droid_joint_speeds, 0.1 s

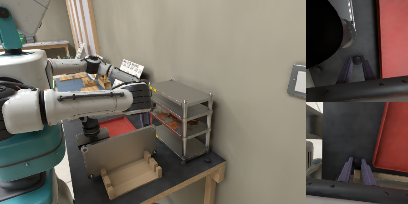R joints 83 -1 -117 112 72 -68 27, 239 34 15, 0 0 -100, 100 4 0, 28. L joints 85 28 -114 61 99 -64 -56, 572 244 18, 0 0 -100, -100 -4 0, 28. Torso joints 384. Base. Camera 192 -678 582, 39 84 -38, 89 -44 -5

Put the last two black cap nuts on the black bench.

[0.00, 0.01, 0.00, 0.00, 0.01, 0.00, -0.01, 0.69, -0.03, -0.04, 0.01, -0.06, 0.01, 0.00, -0.02, 0.70, -0.001, 0.000, 0.000, 0.00]
